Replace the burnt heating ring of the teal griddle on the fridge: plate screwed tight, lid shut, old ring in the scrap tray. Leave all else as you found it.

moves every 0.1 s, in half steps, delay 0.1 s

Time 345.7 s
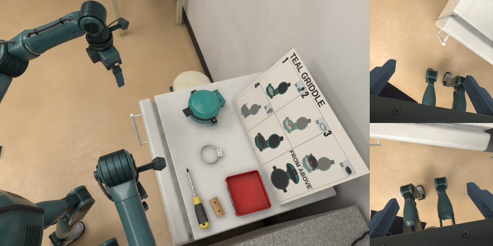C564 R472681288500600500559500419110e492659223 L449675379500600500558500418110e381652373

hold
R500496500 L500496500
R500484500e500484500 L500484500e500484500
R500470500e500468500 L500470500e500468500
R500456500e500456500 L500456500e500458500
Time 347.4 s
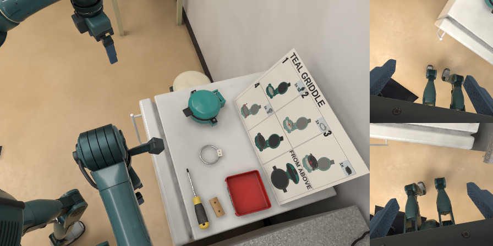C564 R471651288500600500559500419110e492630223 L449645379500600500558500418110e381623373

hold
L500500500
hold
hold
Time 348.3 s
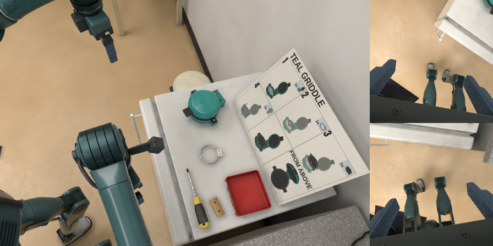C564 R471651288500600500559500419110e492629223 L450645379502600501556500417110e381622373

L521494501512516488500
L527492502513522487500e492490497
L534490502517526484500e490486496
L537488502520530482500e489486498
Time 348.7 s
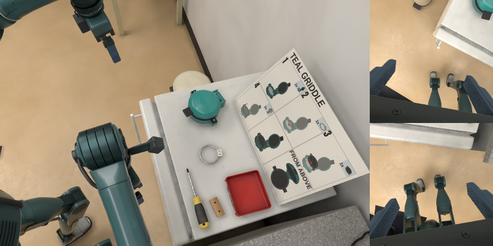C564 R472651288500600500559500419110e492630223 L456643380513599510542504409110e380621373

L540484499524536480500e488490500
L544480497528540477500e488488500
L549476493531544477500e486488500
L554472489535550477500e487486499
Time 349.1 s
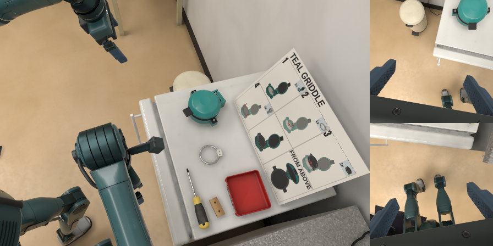C564 R471651288500600500559500419110e492630223 L464640379529593521521516403110e378618372

L556470485540554478500e484486499
L557470481544556478500e486490500
L557472476549560478500e485494502
L557480476552564480500e485500505
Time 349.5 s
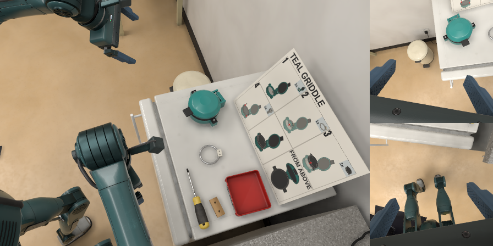C564 R471651288500600500559500419110e492630223 L477634375557576531483548414110e375616372

L557490476558564482500e486506508
L557500476563566482500e488514512
L555512473566568484500e489522514
L548524468571568485500e491526515
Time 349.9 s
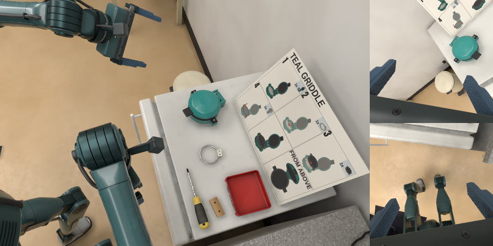C564 R471651288500600500559500419110e492629223 L487633370577557528461578451110e373618374

L541532457573570484500
L533536443577572482500
L525536433577570477500
L519530424575568474500
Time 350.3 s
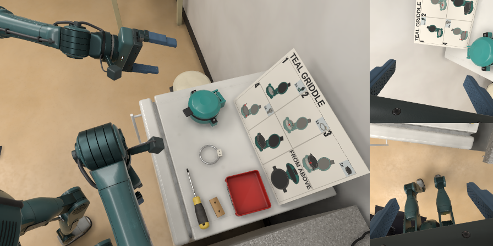C564 R471651288500600500559500419110e492630223 L495640360593536509463591519110e372625378

L513518421568564469500e502514504
L513506421559560466500e511502497
L512498423551558468500
L509502428544558475500
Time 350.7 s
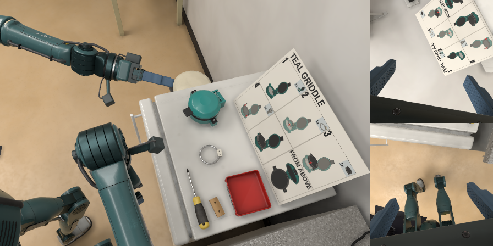C564 R471651288500600500559500419110e492629223 L498643344596516477504574568110e374627377

L502514433543558484500e532482482
L491536438544558497500e533484481
L477564450548558511500e534482479
L462582470551556520500e534478476
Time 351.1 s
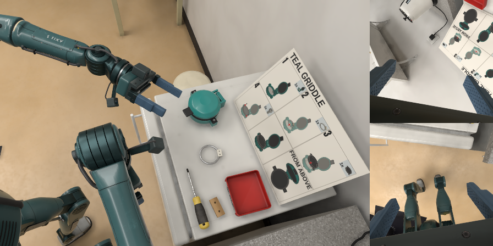C564 R472651288500600500559500419110e492629223 L497650330577525441544545577110e381623373

L450598493554552531500e532478475
L440608521558546543500e531476472
L430608553563538551500e532476471
L420598580564530556500e530478471
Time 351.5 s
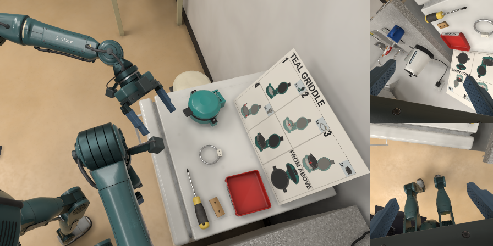C564 R471651288500600500559500419110e492629223 L486669332548562437559530575110e387618368

L413580595567524558500e527480472
L411562591567524555500e526482474
L415548570564530549500e524488477
L425542534556542539500e518496483
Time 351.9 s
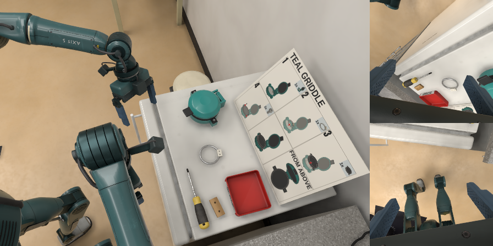C564 R471651288500600500559500419110e492629223 L469684350507595471564518575110e392615363

L440540498547556527500e515502488
L451538472539566517500e511504493
L462532462533572511500e509506496
L472522462529572506500e508506498
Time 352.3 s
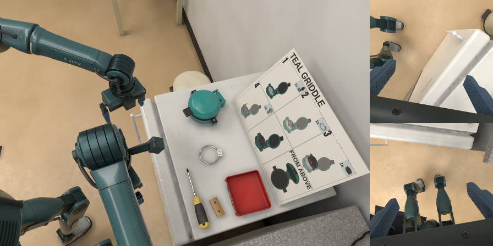C564 R472651288500600500559500419110e492630223 L456692350486599506587510548110e394616361

L483514463527568502500e507508500
L490508463526564500500e504506500
L496502465524560496500e506506499
L500498465522556495500e506504499
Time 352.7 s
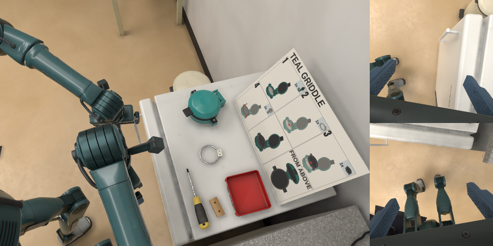C564 R471651288500600500559500419110e492630223 L453695342494595531600506502110e395617361

L503494464520552494500e506506499
L503492464519548493500e504506500
L505488465515542491500e503504499
L506488468514538490500e503502499
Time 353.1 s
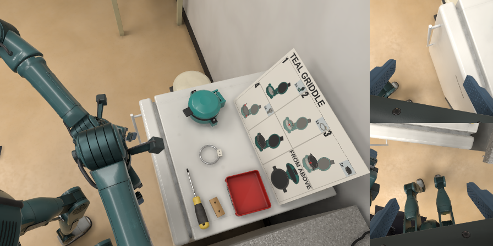C564 R472651288500600500559500419110e492629223 L453693335513589543594503466110e396618361

L505488470512534491500e503504499
L505490473510528492500e503504499
L503490476507524493500e501502498
L503490480506518494500e502502501
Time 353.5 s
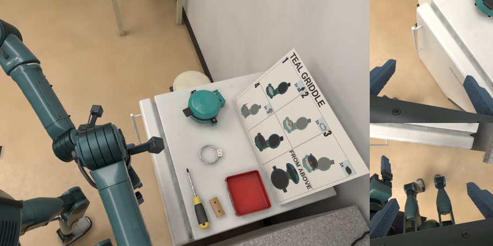C564 R472651288500600500559500419110e492630223 L455691328530584545583500444110e397619361

L501492487505514496500e502504501
L501496491504510498500
L500498496
hold
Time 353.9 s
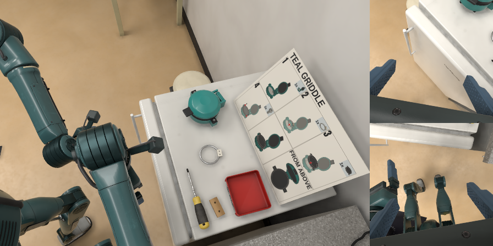C564 R471651288500600500559500419110e492629223 L455690326535582545578500438110e397619361

hold
hold
B501501499
B505505495
B510510489
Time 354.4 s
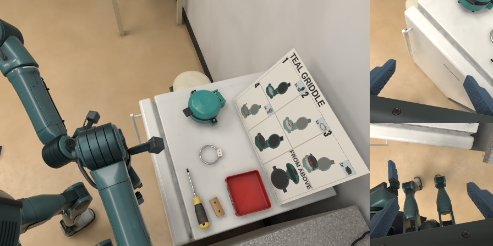C564 R472651288500600500559500419110e492629223 L455690326536582545578500437110e398619362

B517516482
B523521475
B528525470
B532529466
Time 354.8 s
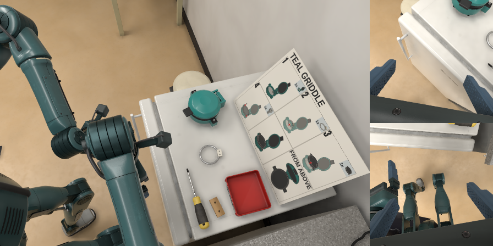C564 R477651294500600500552500415110e492629227 L464690334539582542573500432110e407619372

B535532463
B538534459
B539535458
B540536457
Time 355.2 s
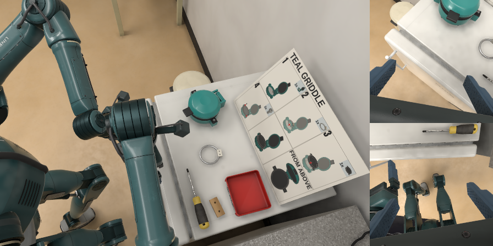C564 R485651301500600500543500410110e493629234 L476690342543582538565500424110e426619387

B540536458
B538535459
B536532462
B532529465
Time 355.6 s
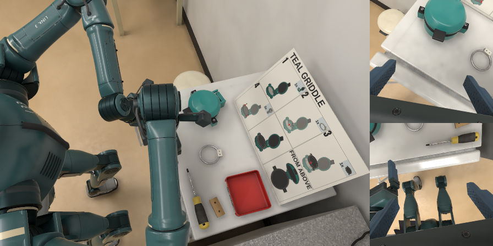C564 R495651309500600500532500405110e495629241 L491690351547582532556500417110e446619401

B528525469
B523521475
B518517481
B512512487
